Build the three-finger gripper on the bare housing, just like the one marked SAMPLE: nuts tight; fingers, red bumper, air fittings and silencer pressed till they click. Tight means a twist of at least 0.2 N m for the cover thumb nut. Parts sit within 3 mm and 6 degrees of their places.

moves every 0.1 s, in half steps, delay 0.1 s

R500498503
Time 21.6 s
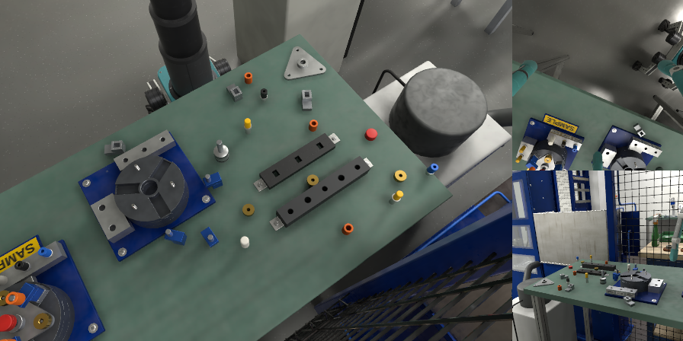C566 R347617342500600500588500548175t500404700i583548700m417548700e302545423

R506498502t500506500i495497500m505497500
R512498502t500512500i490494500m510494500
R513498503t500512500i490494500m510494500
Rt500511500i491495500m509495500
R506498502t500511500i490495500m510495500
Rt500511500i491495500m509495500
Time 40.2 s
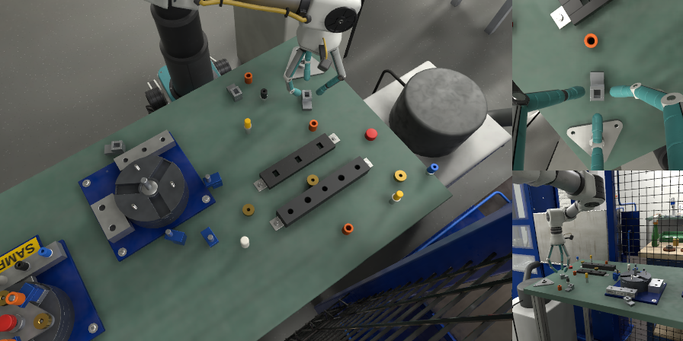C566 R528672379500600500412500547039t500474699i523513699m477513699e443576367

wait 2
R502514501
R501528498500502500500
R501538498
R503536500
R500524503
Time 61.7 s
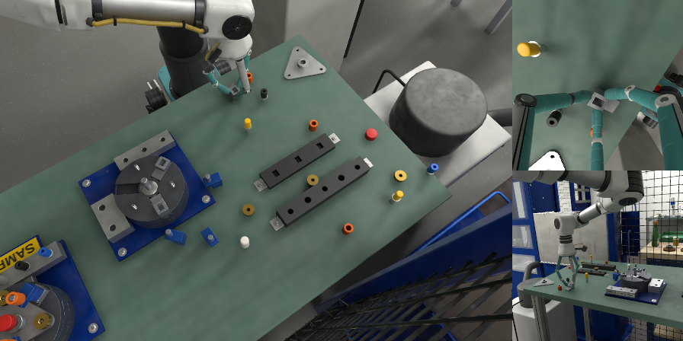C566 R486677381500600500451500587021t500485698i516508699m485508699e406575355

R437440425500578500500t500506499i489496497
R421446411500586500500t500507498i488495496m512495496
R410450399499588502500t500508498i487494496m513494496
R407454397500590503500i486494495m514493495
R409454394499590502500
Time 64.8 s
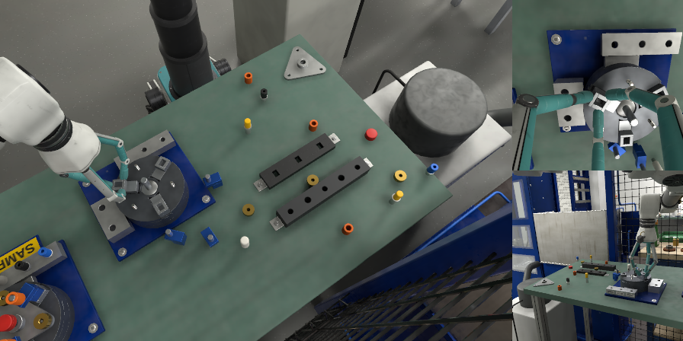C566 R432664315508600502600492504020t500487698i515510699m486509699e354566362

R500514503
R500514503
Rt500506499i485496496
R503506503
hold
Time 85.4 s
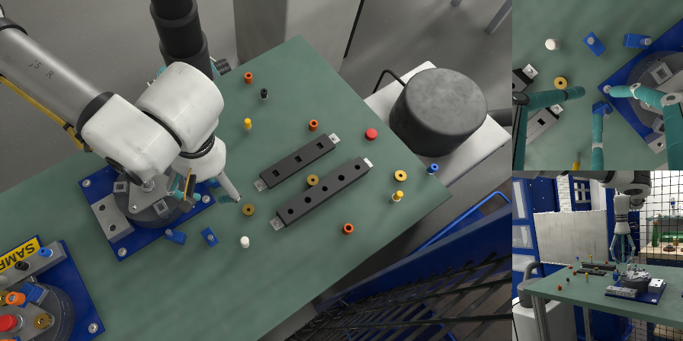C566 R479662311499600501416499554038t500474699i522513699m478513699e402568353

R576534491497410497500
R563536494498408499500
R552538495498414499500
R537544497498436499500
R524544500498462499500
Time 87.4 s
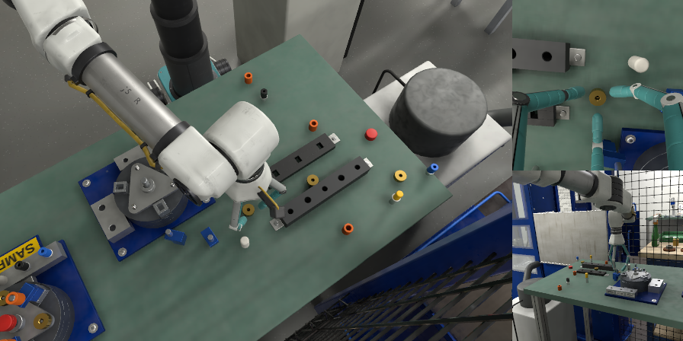C566 R494679309500600501401500485038t500474699i522513699m478513699e426579360

R500510503
hold
Rt500502500i498499500m502499500
Rt500505500i496498500m504498500
hold
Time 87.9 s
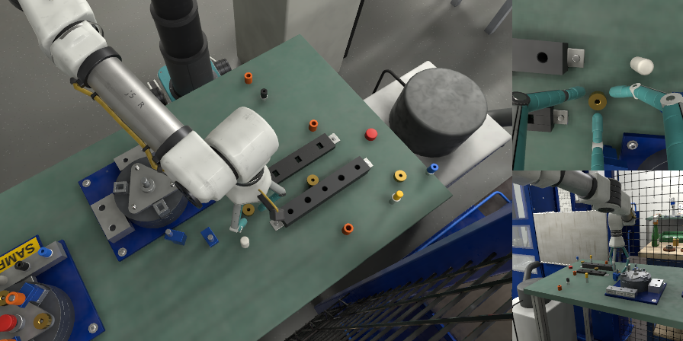C566 R494682308500600500401500485036t500475699i521512699m479512699e427581361

Rt500505500i496498500m504498500
Rt500505500i496498500m504498500
Ri496498500m504498500
Rt500503499i496498499m504498499
Rt500507498i491495497m509495497
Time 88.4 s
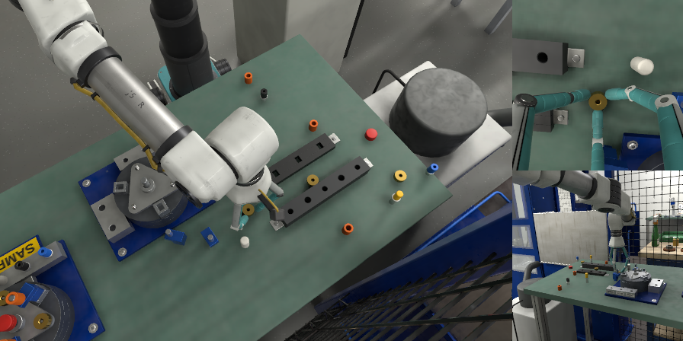C566 R494682308500600500401500485023t500482700i516509699m484509699e427581361

Rt500511496i486492495m513492495
Ri487492495
hold
Rt500509497
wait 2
R496476505
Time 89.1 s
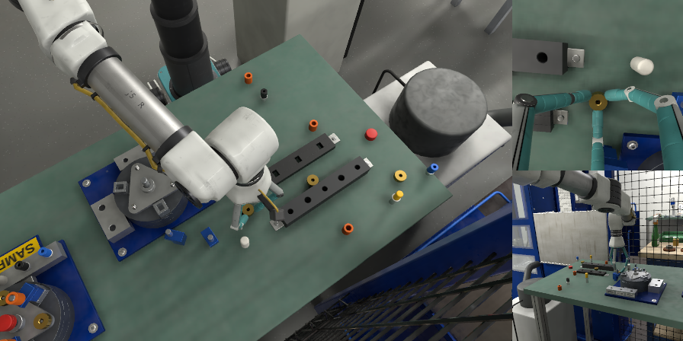C566 R494682308500600500401500485020t500484698i514509699m485509699e427581361

R490456505500494500500
R475440502500472500500
R455436501500444500500
R433438501500422500500
R416438499500412500500
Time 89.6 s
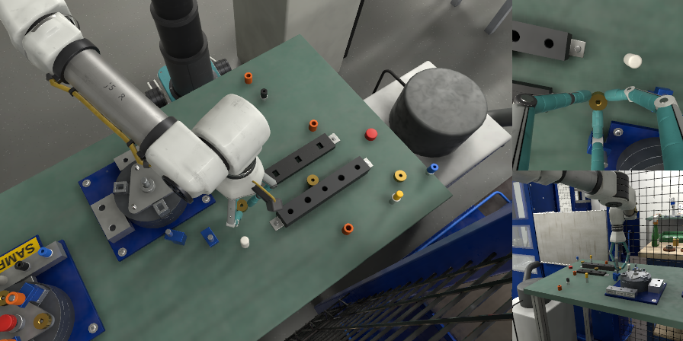C566 R490673308500600500405500468020t500484698i514509699m485509699e420577358

R405442500500410500500e392458476
R398442499500408500500
R395444500502408501500
R395444500502408501500
R395444500502408501500
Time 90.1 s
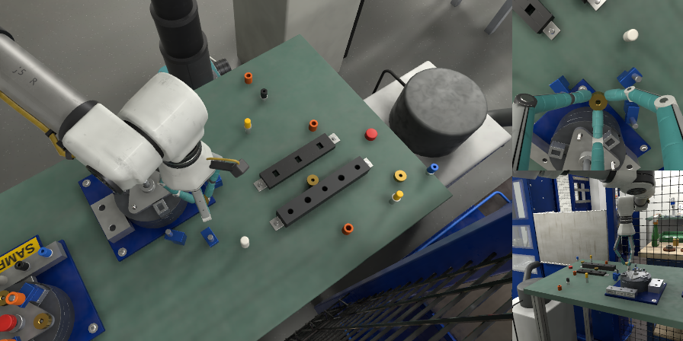C566 R471662307500600499442500418020t500484698i514509699m485509699e398568353

R396444498502408501500
R398446499502408501500
R401450499502408501500
R408462500502408501500
R418478501502412501500t500508498i488491495m513493495
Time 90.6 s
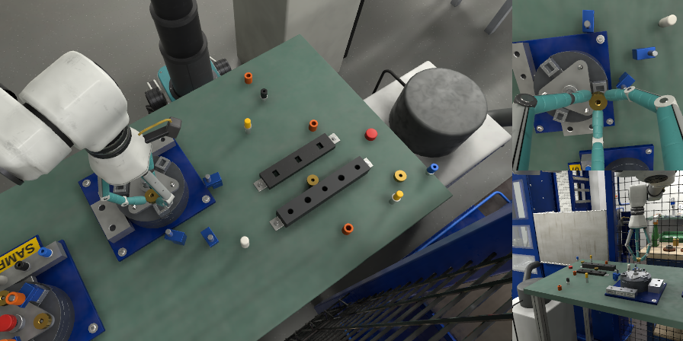C566 R450652306500600500502500400020t500484698i514509699m485509699e378562354

R441502502502434501500
R461520503502460501500
R482524503
hold
R497504503500498500500
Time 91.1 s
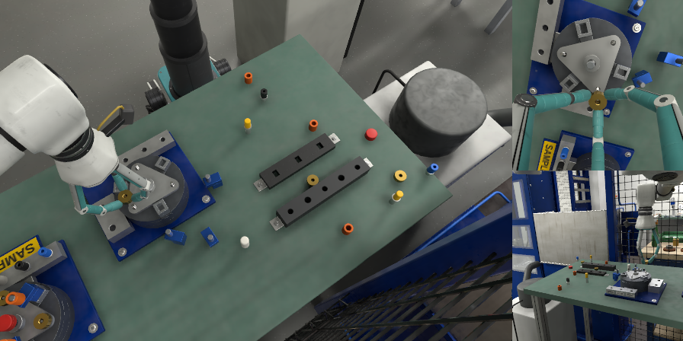C566 R440654306500600500537500407020t500483699i515508699m486509698e369562356

hold
hold
Ri487493495m511492496
R503504503
R503516503
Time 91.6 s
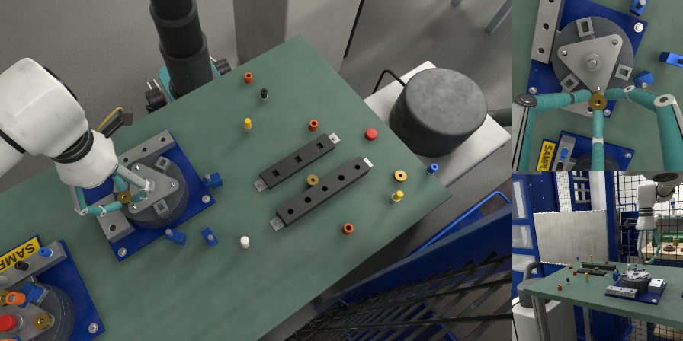C566 R440654306500600500537500407020t500483699i515508699m486508699e368563356

R503526503
R502532501
R500528503
R500524503
R500518503t500509497i489492496m512494496
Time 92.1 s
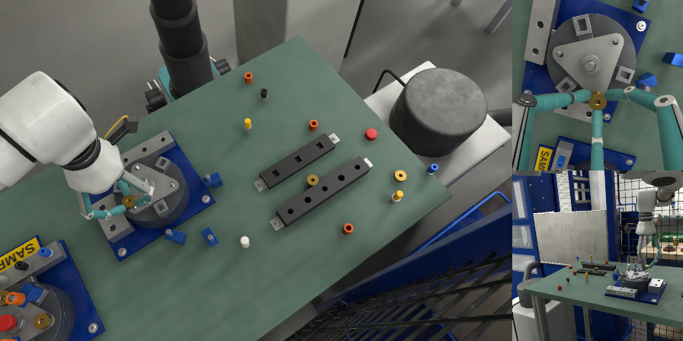C566 R440660306500600501537501407020t500483699i514509699m485508699e369565356

R500514503
R500512503
R502512504
R502508504
R502504504
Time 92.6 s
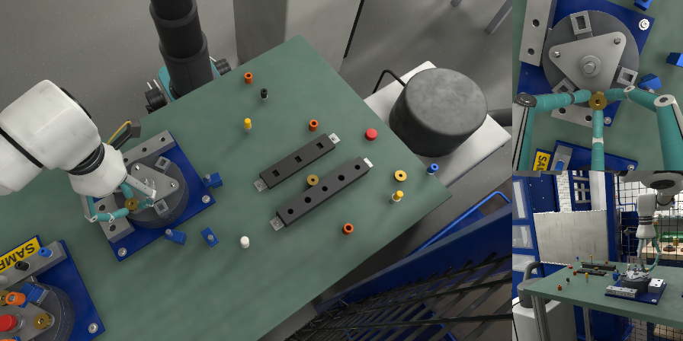C566 R440663306500600500537500407020t500483699i515508699m486509699e370567356

R500500503
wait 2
R502496504
R503494503500508500500
R503494503500544500500
R503494503500586500500e500494500
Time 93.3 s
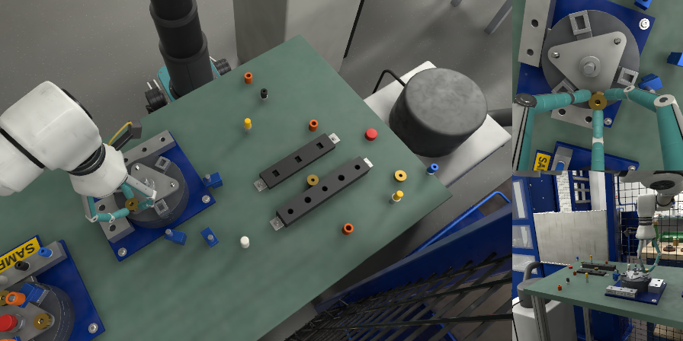C566 R440664306500600500535500406020t500483699i515508699m486509699e370567356

R502496504499622502500i488494496m511491496
R502496504499638502500
R503496503499644502500
R502496504498644499500
R502496504498644499500
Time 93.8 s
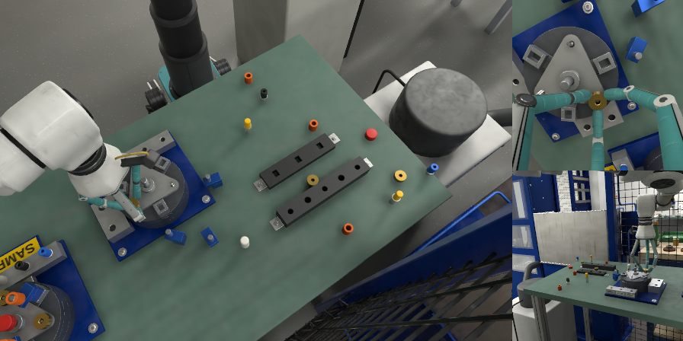C566 R440664306500600500455500411020t500483699i515508699m486509699e370566355

R502496504498646499500
R502496504500646500500
R502496504500646500500
R502496504500646500500i487494495m511490495e505496497
R502496504500646500500
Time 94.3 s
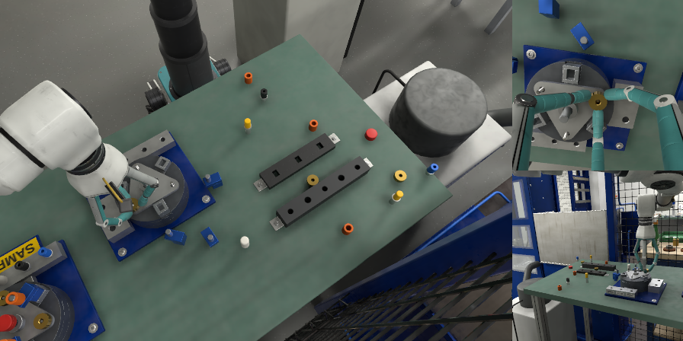C566 R440664306500600500401500489020t500484699i515508699m486509699e370567356

R502494504500646500500
R502494504500646500500
R502494504500646500500
R502496504499644502500
R502494504499644502500
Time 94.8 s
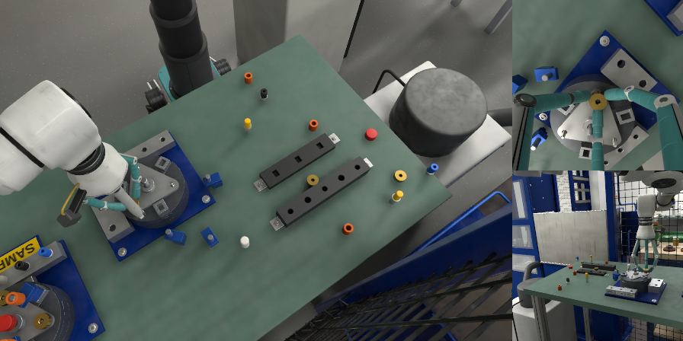C566 R440664306501600500437500578020t500483699i515508699m486508699e370566356

R503494503500646500500
R503494503500646500500
R502494501500646500500
R502494504500646500500e504498498
R502494504500646500500
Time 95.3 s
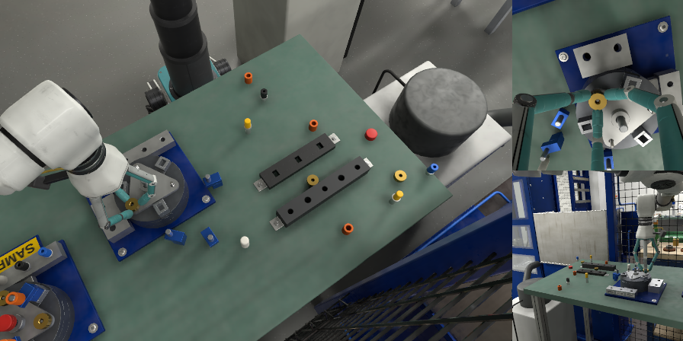C566 R440664306500600500531500595020t500483699i515508699m486508698e370567356

R502494504500646500500
R502494504500646500500
R502494504500646500500
R502494504500646500500
R502494504500644500500
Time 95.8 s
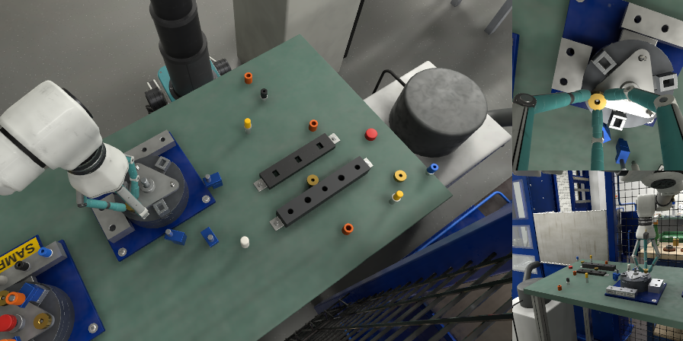C566 R440664306500600500597500525020t500483699i514508699m486508698e370566356

R500494503500638500500t500507498i490496497m508493497
R500494503500600500500t500502499i497499499m503498499
R500494503500558500500t500499500i501500500m500501500
Rt500499500i501501500m499501500
Rt500499500i502501500m498501500
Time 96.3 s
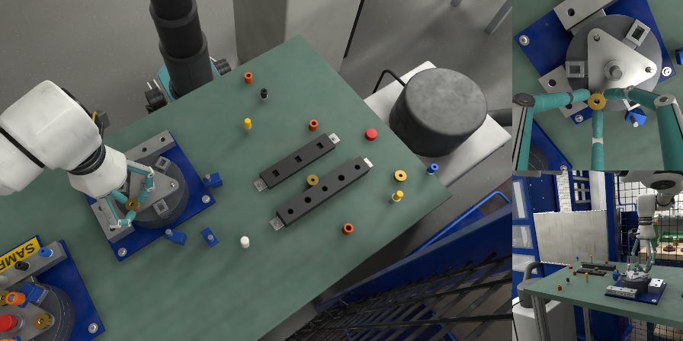C566 R440663306500600500589500455023t500481699i515508699m484509699e370567356

Rt500498500i502501500
Ri502501500
Rm499500500
Rt500499500i502502500m498501500
R502496504
R502494504500498500500e505496497
R502490504500484500500t500499500m499501500
R500486503500464500500
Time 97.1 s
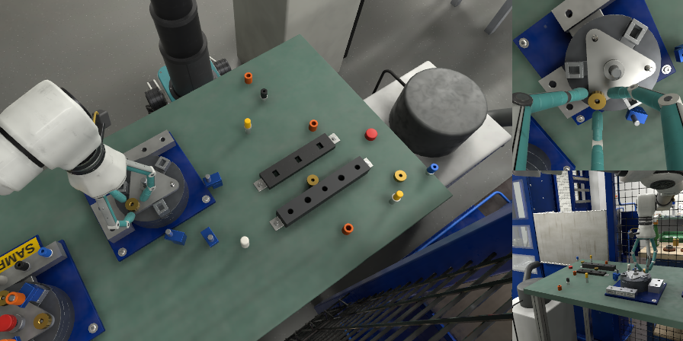C566 R440663306500600500588500453031t500478699i519511699m481510699e370567356

R502486501500428500500i500500501
R500490503500396500500
R500494503500372500500
R502496504500362500500
R500496503500360500500
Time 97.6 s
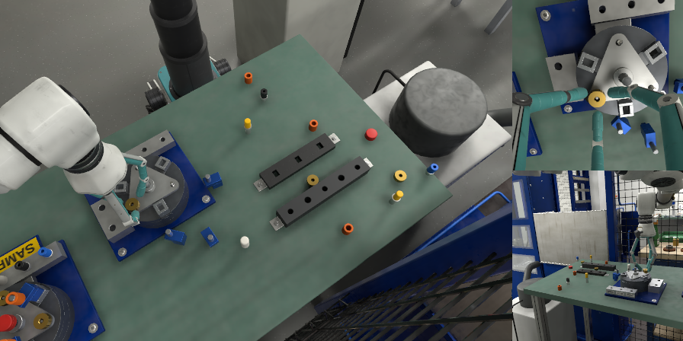C566 R440662306500600501600500501032t500477699i519511700m480511699e370566356

R500496503498358499500
R500496503498358499500e501500498
R500498503498358499500
R502498504500358500500
R502498504500356500500
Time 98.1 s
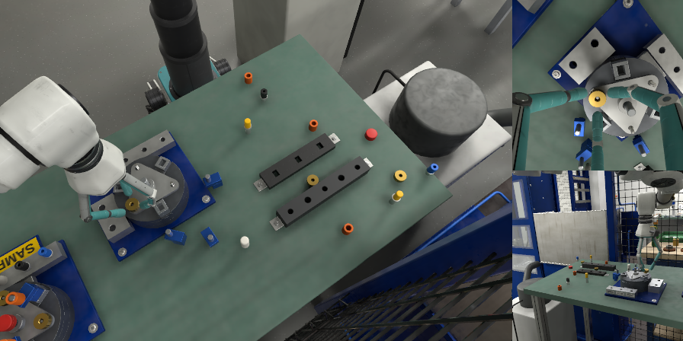C566 R440662306500600500556500583032t500477699i519511700m480511699e370566356

R502496504500356500500
R500496503500356500500
R500496503500358500500
R500498503498358499500e501498498
R500498503498358499500
